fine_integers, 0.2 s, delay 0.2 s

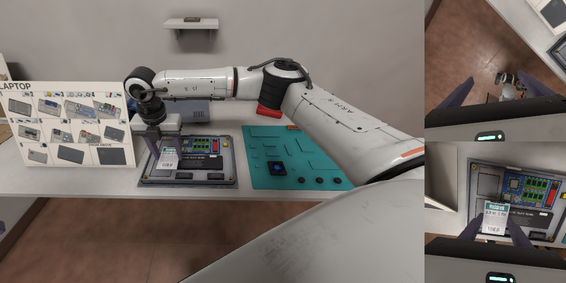R 493 -21 863, -1 -1 -100, -42 -91 1, 69. L 320 340 997, 0 0 -100, 42 -91 0, 128. Base. Head -24 47. Camera 143 -32 1274, 62 -28 -73, -41 -91 0
49342,-2148,86337,30574,-6802,-103,6924,31984,33992,99732,-30650,-6730,-13,12800,0,0,0,-4199,8190

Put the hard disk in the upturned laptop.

50131,662,83985,30672,-6804,55,5940,31971,33973,99742,-30667,-6733,-6,12800,-8,-14,-5,-4193,8192
